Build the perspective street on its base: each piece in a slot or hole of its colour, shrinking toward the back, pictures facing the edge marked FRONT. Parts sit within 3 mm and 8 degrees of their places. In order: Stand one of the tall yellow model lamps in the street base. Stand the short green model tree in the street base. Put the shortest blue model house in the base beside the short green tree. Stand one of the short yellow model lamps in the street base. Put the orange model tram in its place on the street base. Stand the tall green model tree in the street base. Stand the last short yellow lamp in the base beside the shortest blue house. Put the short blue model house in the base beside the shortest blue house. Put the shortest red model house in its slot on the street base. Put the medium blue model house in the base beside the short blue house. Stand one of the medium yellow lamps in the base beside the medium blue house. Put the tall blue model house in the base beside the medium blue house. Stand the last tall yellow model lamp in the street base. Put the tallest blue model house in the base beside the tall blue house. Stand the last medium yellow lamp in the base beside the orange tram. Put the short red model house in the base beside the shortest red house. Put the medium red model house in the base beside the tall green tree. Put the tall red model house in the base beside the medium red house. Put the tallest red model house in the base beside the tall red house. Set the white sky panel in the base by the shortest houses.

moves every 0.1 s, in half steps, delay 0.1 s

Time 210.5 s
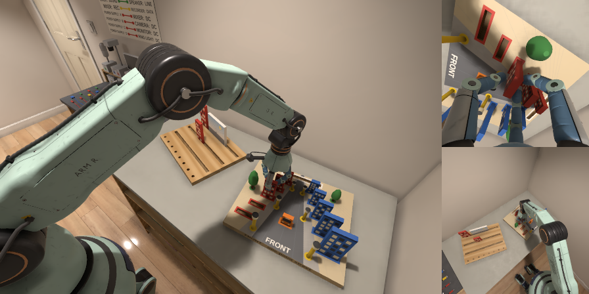C542 R543648361497600494551506586034t500472647i519513646m481513646e480539329

hold
hold
Rt500501500m499499500
hold
R500494500i501500500
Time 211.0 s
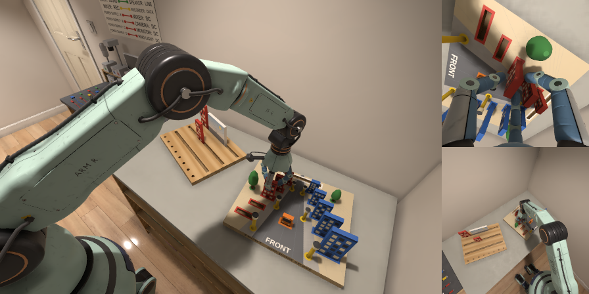C542 R543648361497600495551506586038t500472646i523514646m477514646e480539329

R500482500
R500466500
R500446500
R500444500
R500458500
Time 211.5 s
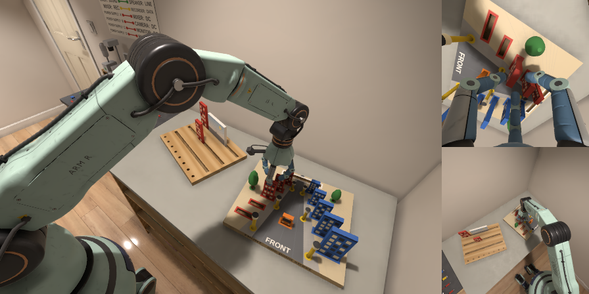C542 R543641361497600495551506586038t500473646i524514646m476513646e478535328

R500478500
R500490500
hold
hold
hold
hold
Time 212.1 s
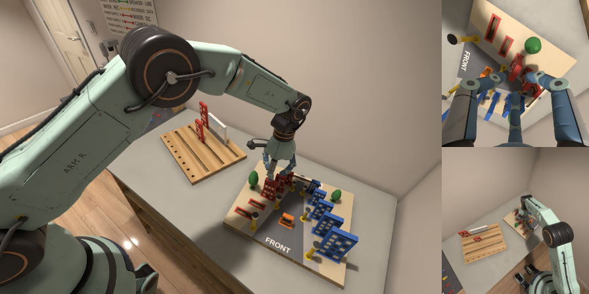C542 R543635361497600495551506586038t500473646i524514646m476513646e477532327

B500502500
B500506500
B500511500
B500516500
B500520500
B500525500
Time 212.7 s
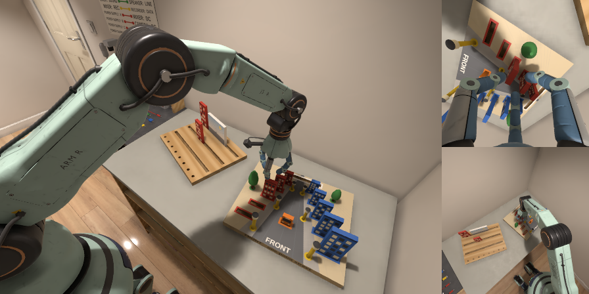C542 R539635364497600495551506586038t500473646i524514646m476513646e474532330

B500529500
B500532500
B500533500
B500535500
B499536501
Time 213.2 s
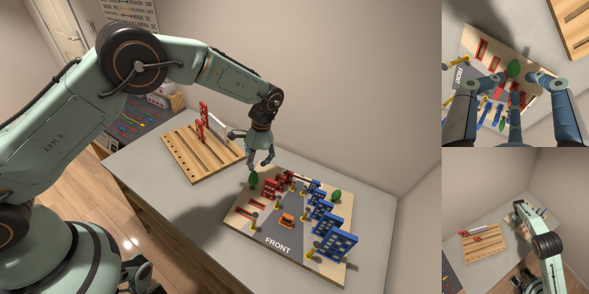C542 R527635374497600494551506586038t500473646i524514646m476513646e461532340

B499536501
B500535500
B500533500
B500532500
B500529500
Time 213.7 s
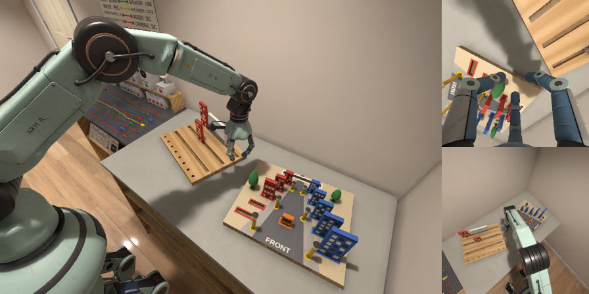C542 R511635386497600494551506586038t500473646i524514646m476513646e445532352

B500526500
B500522500
B500517500
B500513500
B500508500
